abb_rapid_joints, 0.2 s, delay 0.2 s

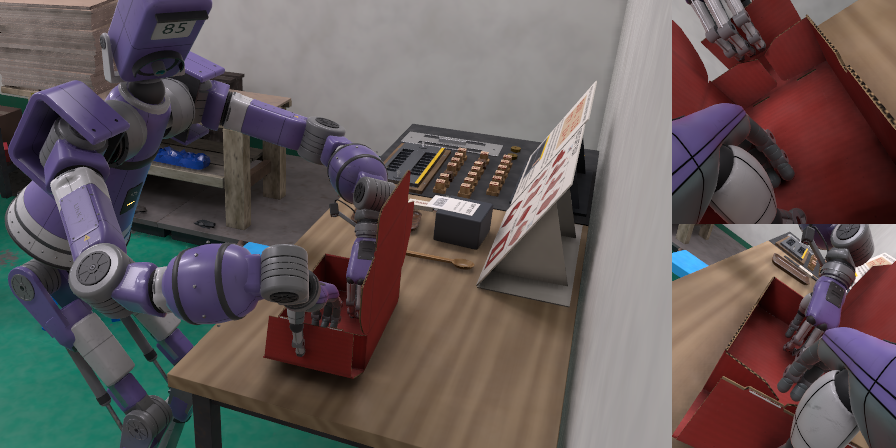R joints 86 42 -36 71 97 -92 -69, 559 -232 79, 1 10 -99, 4 99 10, 56, tips 14 9 124, 21 80 125, 4 80 125, -12 81 122. L joints 103 23 -81 75 92 -55 -32, 570 -25 16, 0 0 -100, -22 97 0, 28, tips 15 -23 123, 21 -65 124, 4 -67 124, -13 -70 122. Torso joints 375. Base. Camera 940 -1153 764, -31 85 -43, 93 36 4
T_ROB_R: MoveAbsJ [85.9,42.2,-36.4,70.6,97.1,-92.5,-69.2], vmax, fine, tool0;
T_ROB_R: g_MoveTo 56.4;
T_ROB_R: Set_thumb [14.4,8.6,124.1];
T_ROB_R: Set_index [21.1,80.1,125.1];
T_ROB_R: Set_middle [4.2,80.0,124.9];
T_ROB_R: Set_ring [-12.2,80.9,122.0];
T_ROB_L: MoveAbsJ [102.5,22.9,-80.8,75.4,91.8,-55.2,-31.7], vmax, fine, tool0;
T_ROB_L: g_MoveTo 27.8;
T_ROB_L: Set_thumb [15.4,-23.5,123.3];
T_ROB_L: Set_index [20.9,-65.4,124.1];
T_ROB_L: Set_middle [4.1,-67.1,124.1];
T_ROB_L: Set_ring [-12.7,-70.4,121.5];
Set_torso [375.1];
Set_base [0.0,0.0,0.0];

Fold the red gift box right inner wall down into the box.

T_ROB_R: MoveAbsJ [86.3,40.4,-36.0,74.0,97.3,-91.5,-64.6], vmax, fine, tool0;
T_ROB_R: g_MoveTo 38.0;
T_ROB_R: Set_thumb [16.5,19.5,124.2];
T_ROB_R: Set_index [21.2,80.3,125.1];
T_ROB_R: Set_middle [4.2,80.4,125.2];
T_ROB_R: Set_ring [-12.2,80.8,122.0];
T_ROB_L: MoveAbsJ [101.3,22.7,-81.0,74.5,91.8,-54.3,-33.0], vmax, fine, tool0;
T_ROB_L: g_MoveTo 13.1;
T_ROB_L: Set_thumb [15.5,-31.3,122.3];
T_ROB_L: Set_index [20.8,-65.1,123.9];
T_ROB_L: Set_middle [4.1,-67.6,124.6];
T_ROB_L: Set_ring [-12.7,-70.1,121.5];
